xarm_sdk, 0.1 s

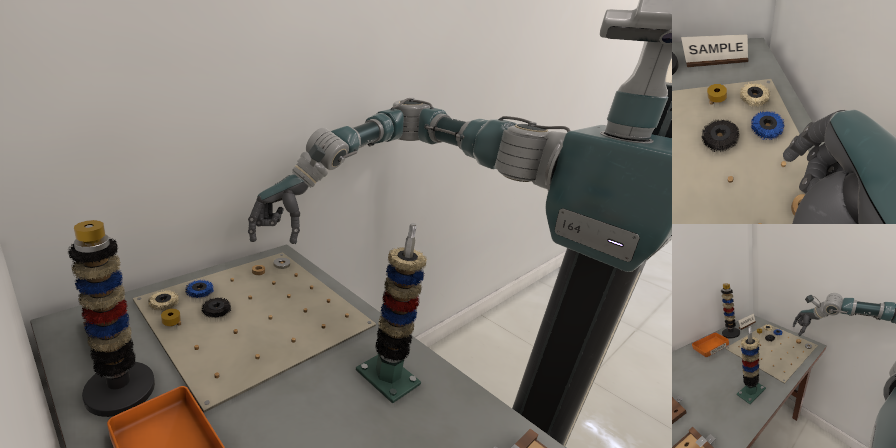R 486 -453 115, 26 33 -91, 77 -64 -2, 47, tips 15 4 124, 15 89 126, 6 44 74, -10 40 66, -22 39 60. Base. Camera 922 235 535, -60 -68 -43, -77 64 8
arm.set_servo_cartesian([486.3, -453.2, 114.6, -179.0, -24.9, 49.9])
arm.set_gripper_position(414)
arm.move_thumb(15.5, 4.3, 124.4)
arm.move_index(15.0, 88.7, 125.7)
arm.move_middle(6.2, 43.6, 73.8)
arm.move_ring(-9.9, 39.9, 65.7)
arm.move_little(-21.5, 39.2, 59.7)
base.move(0.0, 0.0, 0.0)

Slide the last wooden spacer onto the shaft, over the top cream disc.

arm.set_servo_cartesian([490.6, -494.0, 83.7, -179.6, -24.6, 50.1])
arm.set_gripper_position(411)
arm.move_thumb(15.4, 4.4, 124.4)
arm.move_index(15.1, 88.0, 125.7)
arm.move_middle(6.2, 43.6, 73.9)
arm.move_ring(-10.0, 39.9, 65.7)
arm.move_little(-20.9, 39.2, 59.2)
base.move(0.1, -0.1, 0.0)
